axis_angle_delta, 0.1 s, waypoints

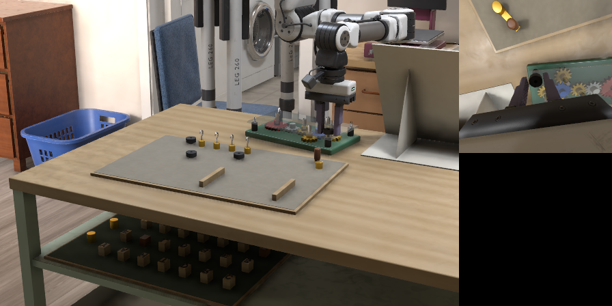R 772 -160 61, 0 0 -100, -77 -63 0, 31. Base. Camera 2339 -992 604, -89 33 -32, 35 94 -1

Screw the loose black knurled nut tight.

position: 0.0 -0.1 0.0; rotation: 0.00 0.00 1.00 38.3
base: 0.0 0.0 0.0
